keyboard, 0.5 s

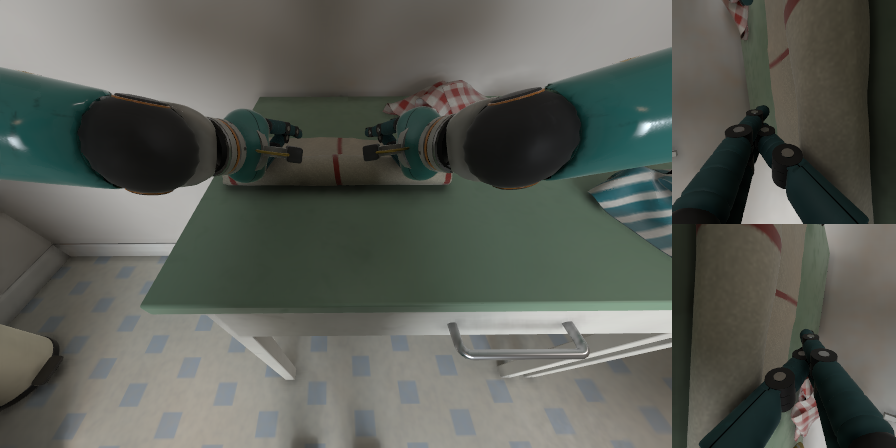R 79 206 361, -27 49 83, -16 -87 46, 0, tips 0 29 139, 12 27 158, -12 24 157. L -87 206 358, 27 48 83, -15 88 -46, 0, tips 0 -29 139, 12 -25 158, -12 -25 157. Base. Head 0 49. Camera 1041, 0 75 66, 100 0 0

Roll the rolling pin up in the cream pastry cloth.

R> w26 L> w25 thumb 0 -1 -2 middle 0 -1 1
